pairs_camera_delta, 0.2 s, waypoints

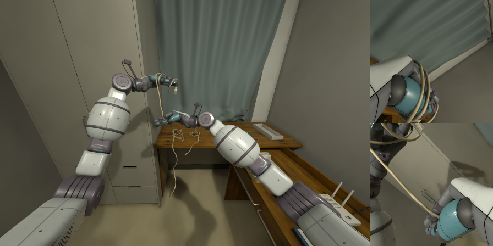R -139 -2 640, -92 31 -24, -35 -36 86, 0, tips 20 52 153, 30 63 155, 6 64 153. L -55 -217 647, 99 9 -6, -9 39 -92, 0, tips 20 -50 153, 30 -63 155, 6 -62 154. Base. Head 0 23. Camera 769, 0 -92 -39

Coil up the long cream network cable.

R: position x=+1 y=+2 z=+0 rotation rx=-0.2 ry=+0.0 rz=+0.6 grip=+1 thumb thumb_x=+3 thumb_y=+11 thumb_z=-3 index index_x=-1 index_y=-10 index_z=-4 middle middle_x=+0 middle_y=-1 middle_z=+0 | L: position x=+0 y=+0 z=+0 rotation rx=-0.4 ry=+0.0 rz=+0.8 grip=+1 thumb thumb_x=+5 thumb_y=-31 thumb_z=-13 index index_x=-1 index_y=+21 index_z=-10 middle middle_x=+1 middle_y=+8 middle_z=-5 | base forward=-1 left=+0 turn_left=+0.0
